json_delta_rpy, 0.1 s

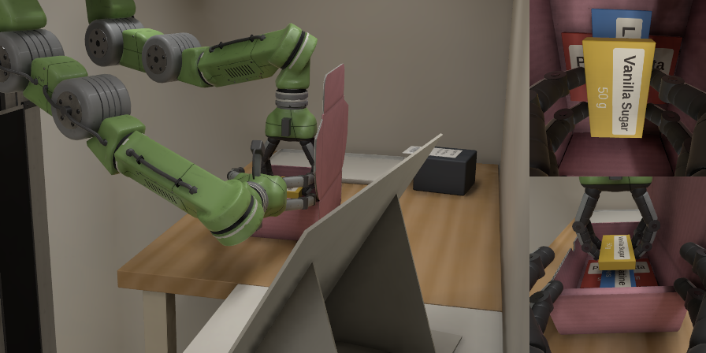R 533 -122 99, 0 100 -10, 100 0 0, 112, tips 18 -65 147, 18 64 147, -18 64 146, -18 -64 147. L 532 -2 67, -1 1 -100, 100 1 -1, 50, tips 19 33 146, 18 -33 146, -18 -33 146, -18 33 146. Base. Camera 867 -1422 464, -25 93 -25, 97 26 0

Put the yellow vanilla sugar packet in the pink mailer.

{"left": {"position": {"x": 0.2, "y": 0.2, "z": -5.5}, "grip": 0.28}}
